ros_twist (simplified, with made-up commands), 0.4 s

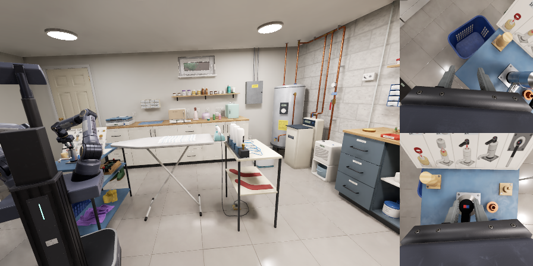R 571 51 150, 42 -10 -90, -26 -97 -1, 31. L 511 263 174, 48 14 -87, 30 -95 1, 50. Base. Camera -1174 -454 543, 88 -41 -23, -43 -90 -5

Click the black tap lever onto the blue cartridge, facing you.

right_twist: {linear: {x: -0.002, y: -0.001, z: -0.037}, angular: {x: 0.00, y: 0.00, z: 0.00}}
right_gripper: {position: 0.000}
left_twist: {linear: {x: -0.001, y: -0.001, z: 0.001}, angular: {x: 0.00, y: 0.00, z: 0.00}}
left_gripper: {position: 0.050}
cmd_vel: {linear: {x: 0.000, y: 0.000}, angular: {z: 0.000}}
